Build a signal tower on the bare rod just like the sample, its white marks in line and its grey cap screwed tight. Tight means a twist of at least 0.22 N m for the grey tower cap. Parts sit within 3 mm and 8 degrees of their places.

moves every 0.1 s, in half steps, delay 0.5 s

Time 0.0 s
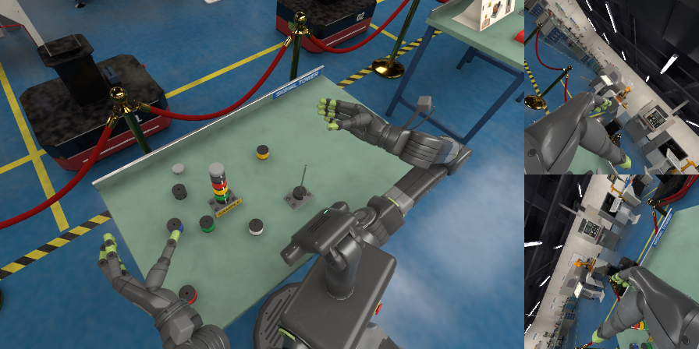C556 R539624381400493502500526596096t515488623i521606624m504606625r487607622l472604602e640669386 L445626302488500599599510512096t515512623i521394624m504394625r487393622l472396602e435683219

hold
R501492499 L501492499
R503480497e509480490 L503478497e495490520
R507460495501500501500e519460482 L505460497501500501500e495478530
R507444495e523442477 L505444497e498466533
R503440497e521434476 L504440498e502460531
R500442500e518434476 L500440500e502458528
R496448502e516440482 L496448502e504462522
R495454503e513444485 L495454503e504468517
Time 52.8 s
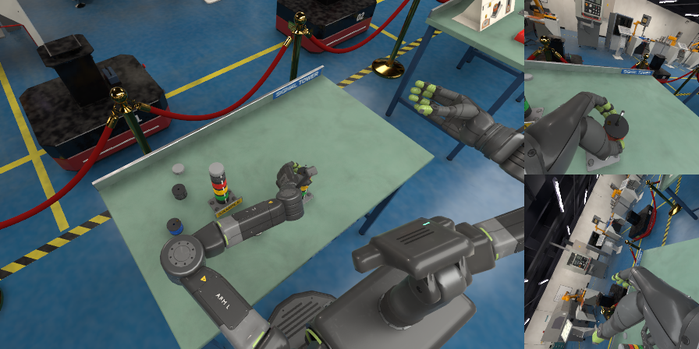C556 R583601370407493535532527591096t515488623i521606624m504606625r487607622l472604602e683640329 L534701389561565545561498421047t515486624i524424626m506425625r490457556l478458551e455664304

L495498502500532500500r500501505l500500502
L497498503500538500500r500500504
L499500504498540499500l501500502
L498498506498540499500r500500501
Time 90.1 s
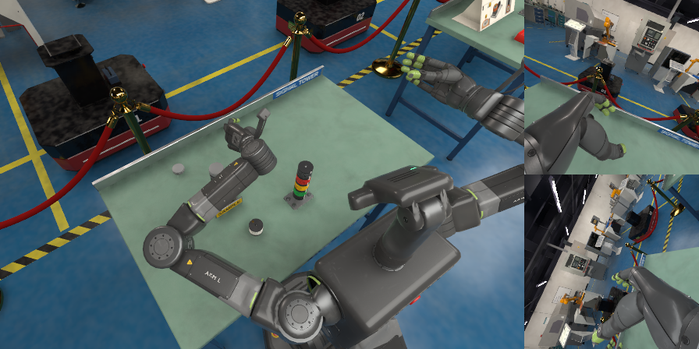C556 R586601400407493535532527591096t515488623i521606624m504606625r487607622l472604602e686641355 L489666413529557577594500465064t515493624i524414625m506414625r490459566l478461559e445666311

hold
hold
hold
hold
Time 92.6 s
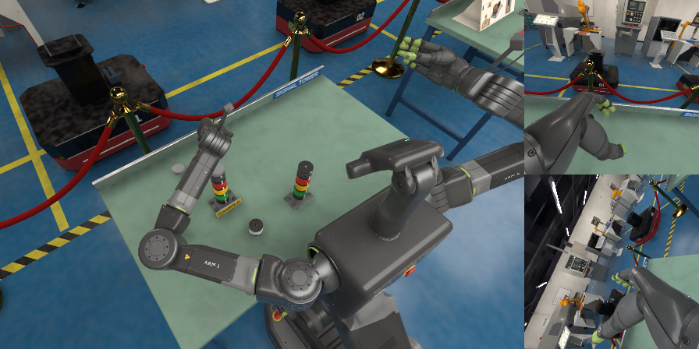C556 R588600413407493536533526591096t515488623i521606624m504606625r487607622l472604602e688641372 L464686424538576553582499443064t515493624i524414625m506414625r490459566l478461559e441671312

L434550498481530527500
L434550498483528528500
L431554496483528528500e506500517
L431556494485528526500e506504517
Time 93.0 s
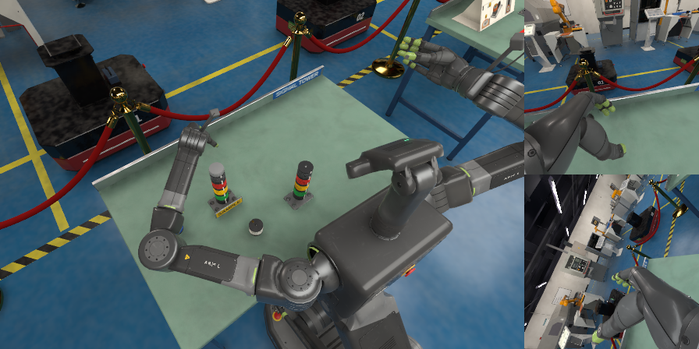C556 R588600413407493536533526591096t515488623i521606624m504606625r487607622l472604602e688641372 L450696423535588534570500428064t515493624i524414625m506414625r490459566l478461559e441672312

L431554494487528527500
L436552494490524526500
L440546493491520522500
L452536496495516517500
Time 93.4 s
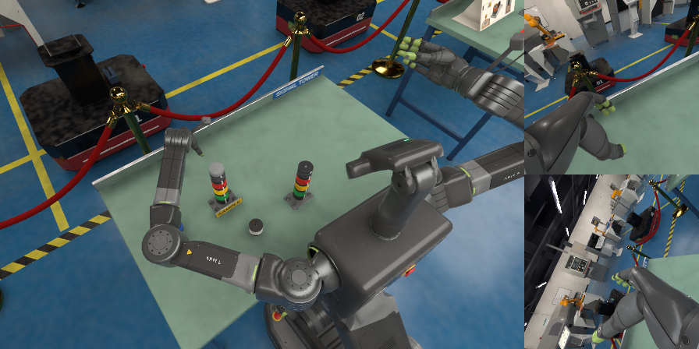C556 R588600413407493536533526591096t515488623i521606624m504606625r487607622l472604602e688641372 L438706422524596516554500416064t515493624i524414625m506414625r490459566l478461559e442673316

L463528496497512512500
L479516498
L492504499499502504500
hold
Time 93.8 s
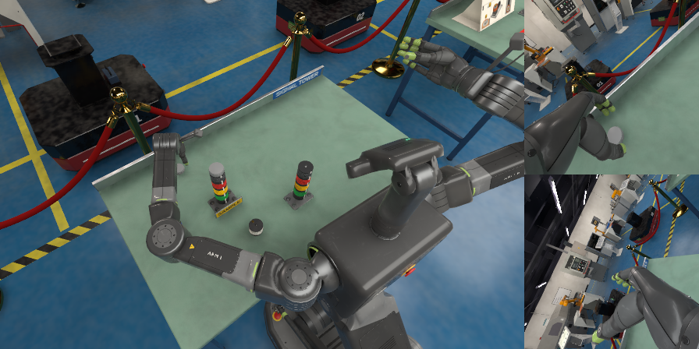C556 R588600413407493536533526591096t515488623i521606624m504606625r487607622l472604602e688641372 L424717420509600503539500408064t515493624i524414625m506414625r490459566l478461559e443674319

hold
hold
hold
hold
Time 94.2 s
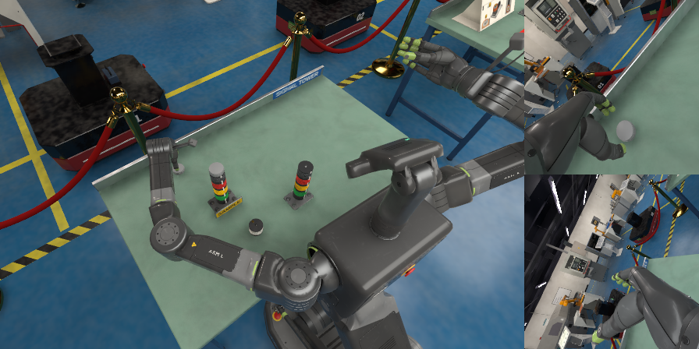C556 R588601413407493536533526591096t515488623i521606624m504606625r487607622l472604602e688641372 L416723419501600500531500405064t515493624i524414625m506414625r490459566l478461559e444677321

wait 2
L502514501
L502530501
L502548501
L499552502501500498500
L501548503
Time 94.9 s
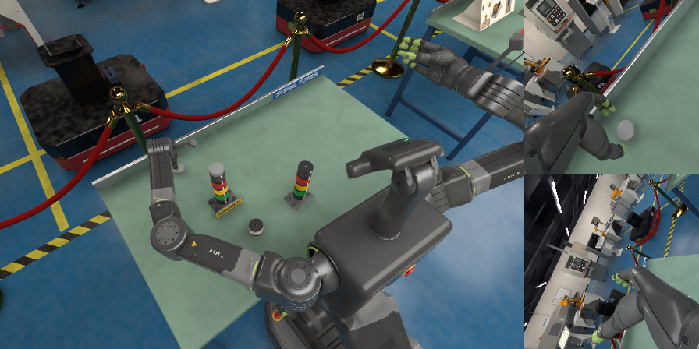C556 R588600413407493536533526591096t515488623i521606624m504606625r487607622l472604602e688641372 L416723419500600500531500405064t515493624i524414625m506414625r490459566l478461559e444677321

L500538500
L500520500
hold
hold
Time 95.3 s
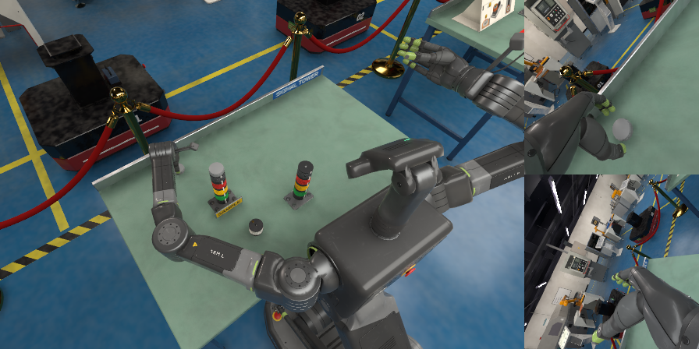C556 R588601413407493536533526591096t515488623i521606624m504606625r487607622l472604602e688641372 L417729420500600500531500405064t515493624i524414625m506414625r490459566l478461559e444679322

hold
L501500498
L499504497
L499508497
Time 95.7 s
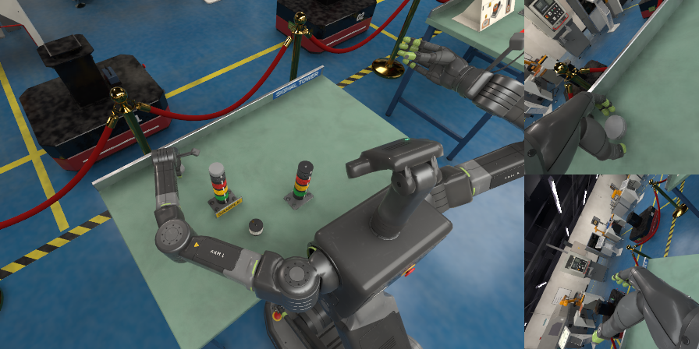C556 R588601413407493536533526591096t515488623i521606624m504606625r487607622l472604602e688641372 L417736420501600500531500405064t515493624i524414625m506414625r490459566l478461559e445683322

L498510499
L500510500
L500510500
L500498500
hold
Lt501500500
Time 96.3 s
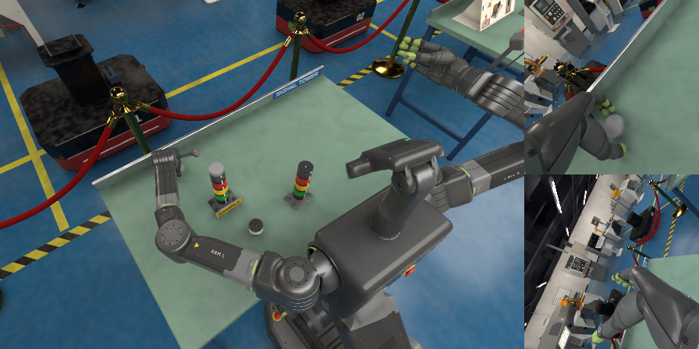C556 R588601413407493536533526591096t515488623i521606624m504606625r487607622l472604602e688641372 L417737420501600500531500405064t515493624i524414625m506414625r490459566l478461559e445683322

hold
L501500498
hold
Li500501500
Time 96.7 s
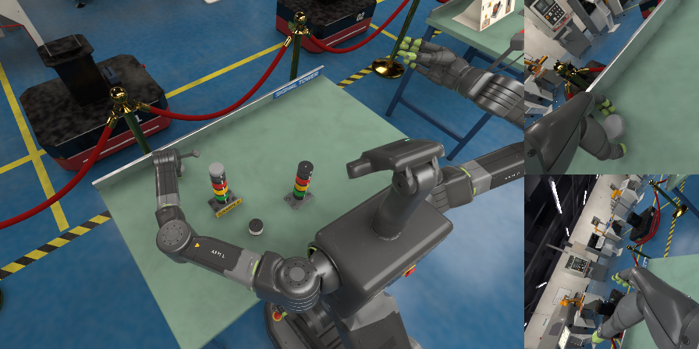C556 R588600413407493536533526591096t515488623i521606624m504606625r487607622l472604602e688641372 L417737420500600500531500405064t514493624i524414625m506414625r490459566l478461559e445684322

L499498497t500494500i500506500m500506500
Lt500488500i500512500m500512500
L499496497t500488500i500512500m500512500
Lt500491500i500505500m500505500
Lt500500499i499500500m500500499
Lt501484497i499508499m500507498r500500498l501500499
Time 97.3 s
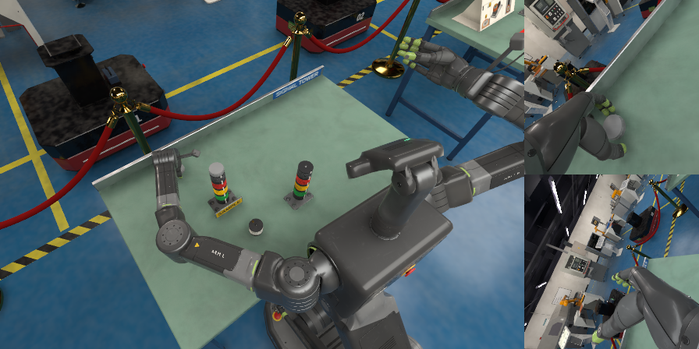C556 R588600413407493536533526591096t515488623i521606624m504606625r487607622l472604602e688641372 L417738420500600500531500405064t515493624i524415625m506414625r490459566l478461559e445684322

Lt502469491i498516496m499516495r500500497l501500497
Lt503461487i498521495m499520494
Lt503462488r500500497l501500497
Li498521495m500520494r500500497
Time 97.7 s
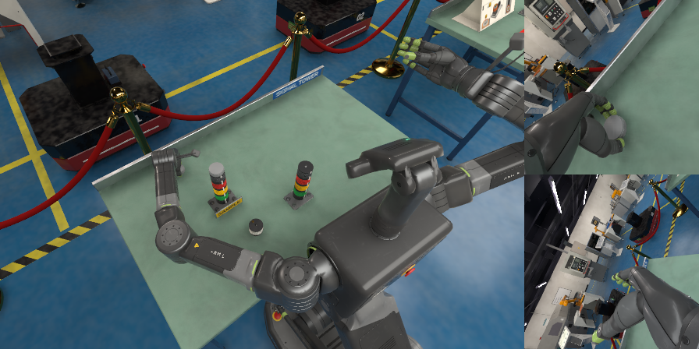C556 R588601413407493536533526591096t515488623i521606624m504606625r487607622l472604602e688641372 L416737420501600500531500405045t515484625i524424626m506423626r490459566l478461559e445683322

Lt503465489i498519495m500518494l500500498
Lt502469491i498516496m500515495r500500497l500500498
L500488500t502473493i498513497m500513496l500500498
L501470498t501477495i498511498m500511497r499500497l500499498
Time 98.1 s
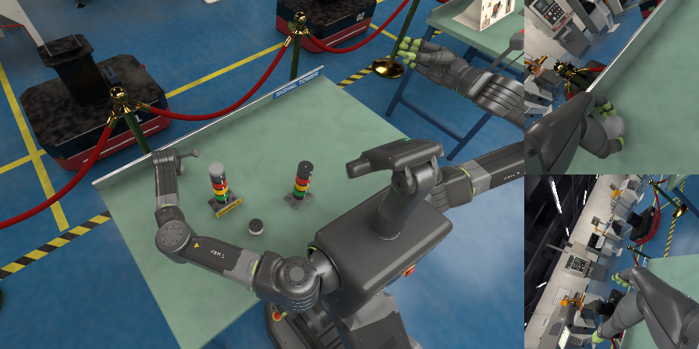C556 R588600413407493536533526591096t515488623i521606624m504606625r487607622l472604602e688641372 L416737420501600500531500405042t515482624i524426625m505425625r490460564l479461557e445683322

L501446498502498501500t501479496i498510498m501510498l500499498
L501426498500496500500t501481496i499510498m501509498r500499498
L503408499500490500500t501482497i499509498l500499499
L507394498500484500500r500499499
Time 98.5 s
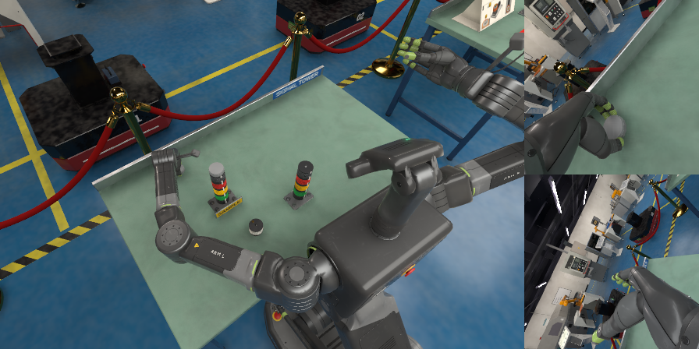C556 R588600413407493536533526591096t515488623i521606624m504606625r487607622l472604602e688641372 L416737420501600500531500405042t515483624i524427625m506425625r491460560l479461554e445683322

L512384496500478500500t501478495i498511498m500511497r500499499l500499499e495442496
L519378495500474500500t502475495i498512498e498436495
L525380491500472500500t502473494m499512497r500499499
L535384488498472499500i499513497m499513496r499499499
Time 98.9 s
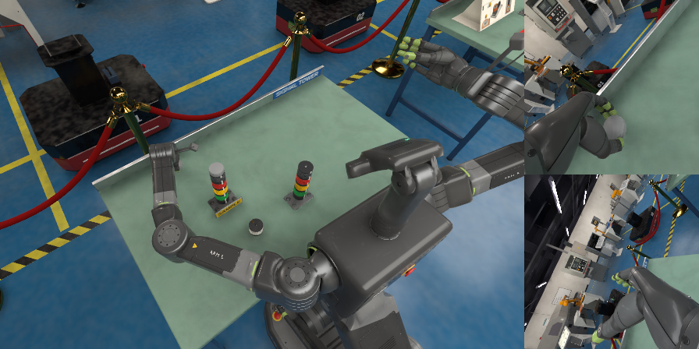C556 R588600413407493536533526591096t515488623i521606624m504606625r487607622l472604602e688641372 L417727419500600500532500405043t515483624i524426625m506425625r490459557l479460552e444680321

L545388485498472499500
L559394482500470500500t502474494
L572408477500470500500t502475494m500512496r500499500
L584422473498468499500e509448504
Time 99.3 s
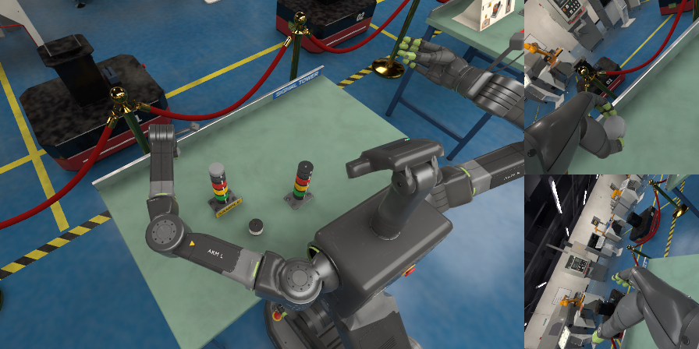C556 R588600413407493536533526591096t515488623i521606624m504606625r487607622l472604602e688641372 L419705419500600501546501411043t515483624i524426626m506425625r490458556l478458551e443670320

L598440470498468499500
L608458467498468499500
L613474465498468499500
L614482463498466499500
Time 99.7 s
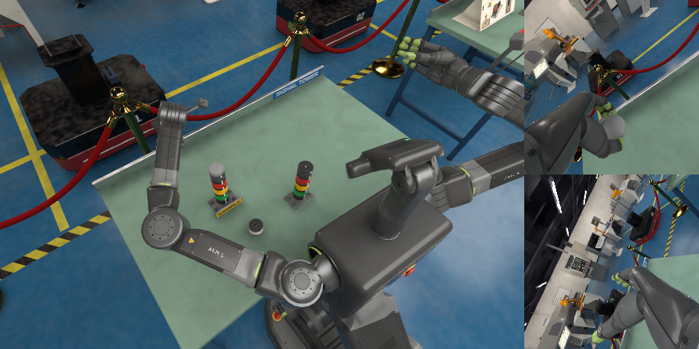C556 R588601413407493536533526591096t515488623i521606624m504606625r487607622l472604602e688641372 L428684416500600501562501422042t515483624i524427625m506425625r490457556l478458551e444660320

L615490464498466499500e525460529
L615494464498466499500e533434524
L615496464498468499500e544418524
L618498463498468499500e557408525
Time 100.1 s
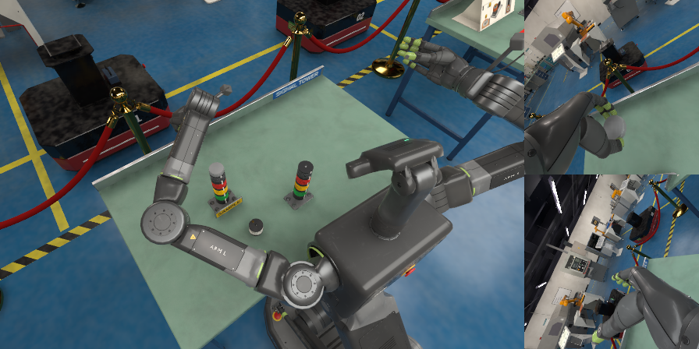C556 R588600413407493536533526591096t515488623i521606624m504606625r487607622l472604602e688641372 L447674410500600501578501437042t515483624i524427625m506425625r490457556l478458551e446652321

L618504463497468497500e567408527
L615506464497468497500e580404525
L615508464499468497500e590404523
L614510463498468499500t501476494i498512497m501511497e603408522
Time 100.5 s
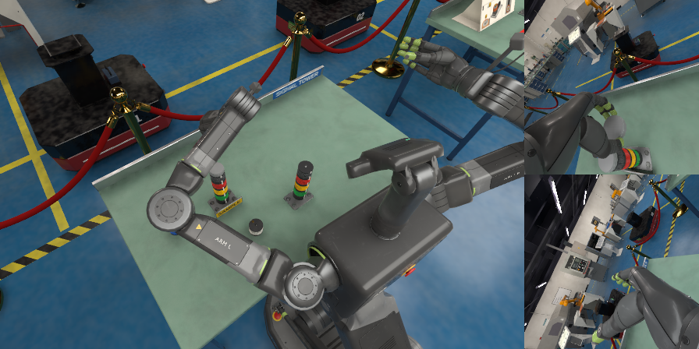C556 R588600413407493536533526591096t515488623i521606624m504606625r487607622l472604602e688641372 L469672403499600501590501456042t515483624i524427625m506425625r490457556l478458551e450644325

L614510462498470499500e608420521
L612514463499472497500e610434520
L611514464499472497500t502474494e602452525
L606516467499474497500e593472532
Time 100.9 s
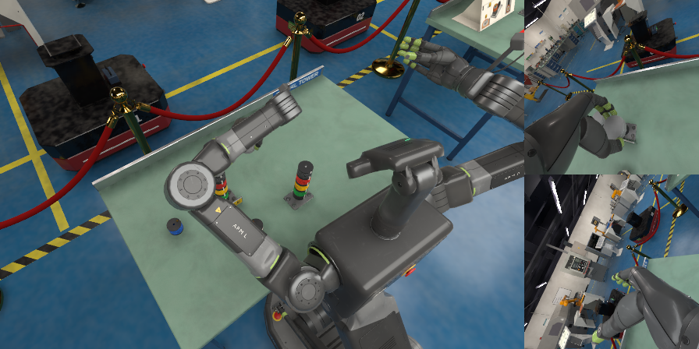C556 R588601413407493536533527591096t515488623i521606624m504606625r487607622l472604602e688641372 L491672396499600501597501476042t515483624i524427625m506425625r490457556l478458551e462626330

L598514470499478497500
L583514475499482497500
L566510479499486497500e540512535
L552506484499490497500e519524540
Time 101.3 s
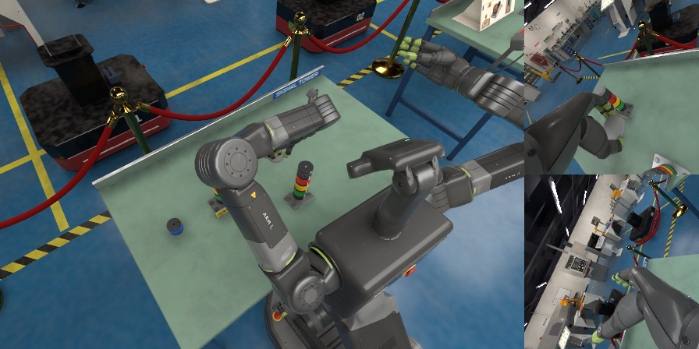C556 R588601413407493536533527591096t515488623i521606624m504606625r487607622l472604602e688641372 L513675389499600501600501495042t515483624i524427625m507425625r490457556l478458551e482611333

L530504490e505524532
L512502496e504514517
hold
hold
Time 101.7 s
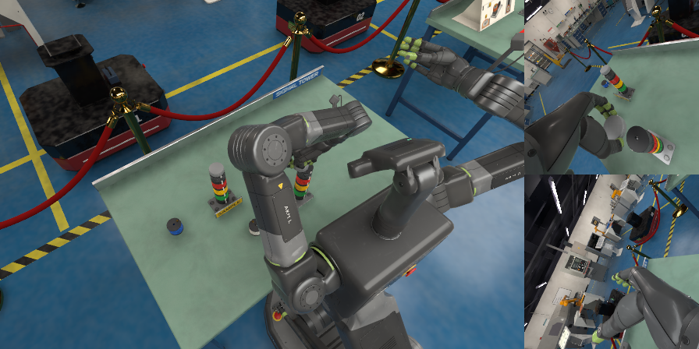C556 R588601413407493536533527591096t515488623i521606624m504606625r487607622l472604602e688640372 L531677383499600501599501510042t515483624i524427625m507425625r490457556l478458551e497606339

hold
hold
hold
L495500502
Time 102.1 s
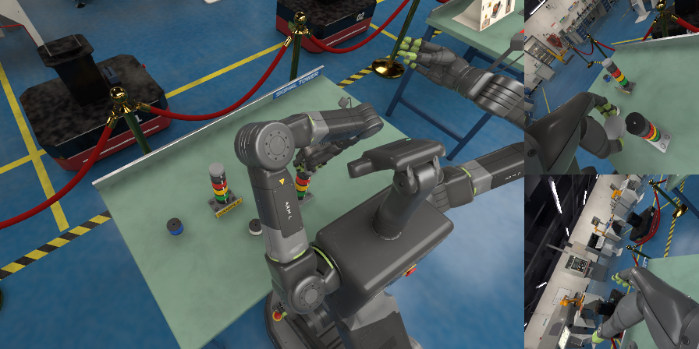C556 R588601413407493536533527591096t515488623i521606624m504606625r487607622l472604602e688640372 L537678381500600500599500513042t515483624i524427625m507425625r490457556l478458551e500610344

L493500502
hold
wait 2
L496504511
L494508521
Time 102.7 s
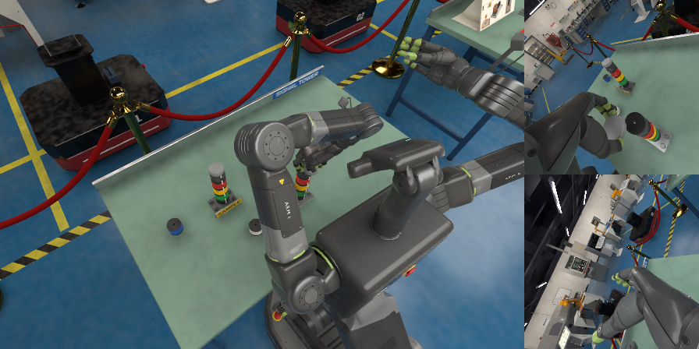C556 R588600413407493536533526591096t515488623i521606624m504606625r487607622l472604602e688640372 L537678381500600500599500513042t515483624i524427625m507425625r490457556l478458551e500610344

L492516531
L490518535
L490520530
L493516523t503474494m499512497e497522523
L496510511e495518517
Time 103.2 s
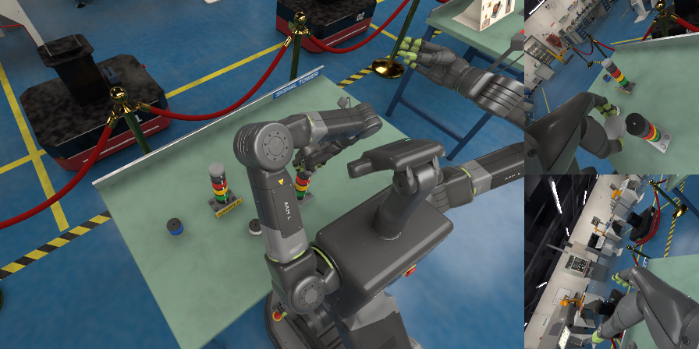C556 R588600413407493536533526591096t515488623i521606624m504606625r487607622l472604602e688640372 L537678382500600500599500513042t515483624i524427625m507425625r490457556l478458551e499610344

hold
hold
hold
hold
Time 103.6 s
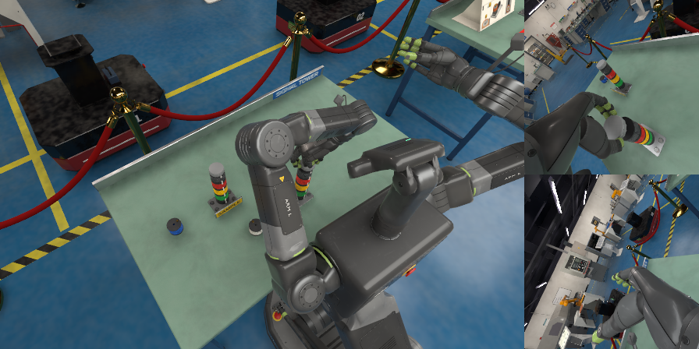C556 R588601413407493536533527591096t515488623i521606624m504606625r487607622l472604602e688640372 L536682388500600500599500513042t515483624i524427625m507425625r490457556l478458551e500613348

hold
L496502500
L496506500
L496508500
